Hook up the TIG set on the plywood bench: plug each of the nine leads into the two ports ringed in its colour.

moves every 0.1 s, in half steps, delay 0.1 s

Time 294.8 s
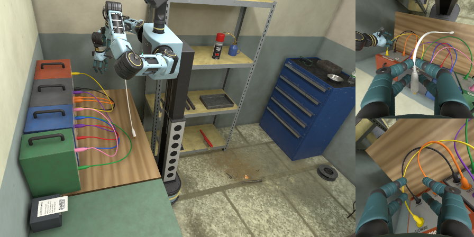C537 R397700633500600500476500403029t519477631i519523631m481523631r481477631e425639703 L429629564481593530549536421000t519507630i519492629m481486631r481514631e467614484

L497498590500504500500
L497498588500504500500
L496498581500504500500
L497498571500504500500
L498498557500504500500
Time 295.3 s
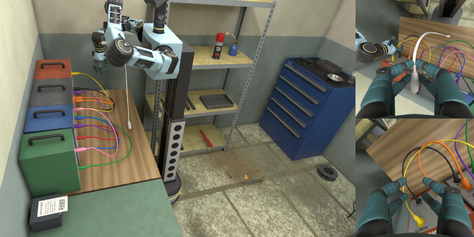C537 R397700633500600500476500403029t519477631i519523631m481523631r481477631e425639704 L427629584483594530547534419000t519507630i519492629m481486631r481514631e455608498

L500500544
L502500528
L502498517
L503498509
hold
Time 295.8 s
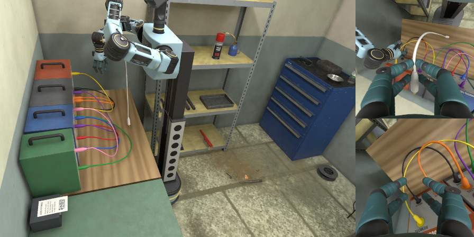C537 R397700633500600500476500403029t519477631i519523631m481523631r481477631e425639703 L426629593484594530546534418000t519507630i519492629m481486631r481514631e451605506

hold
hold
hold
hold
R504500496 L506498497
L507498496
